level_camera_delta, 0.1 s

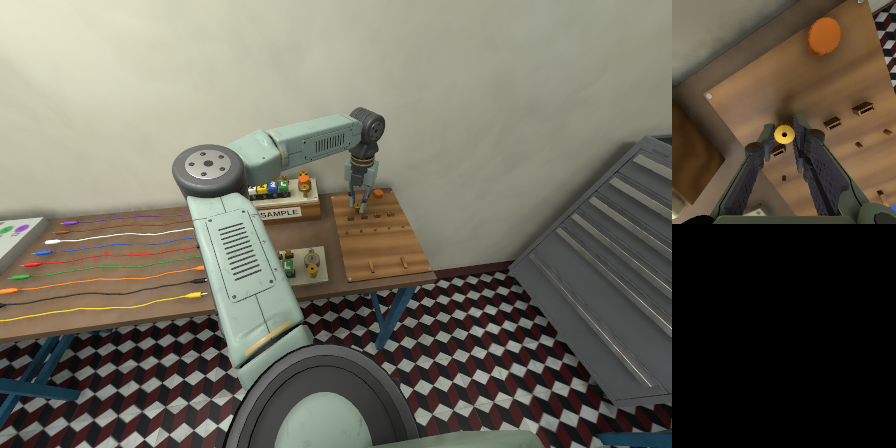R 70 476 536, -1 100 0, 93 0 -37, 23. Base. Head -7 47. Camera 517, 0 73 68, 100 0 0

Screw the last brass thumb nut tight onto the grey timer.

R499486499500499500491 B500500500 E500499
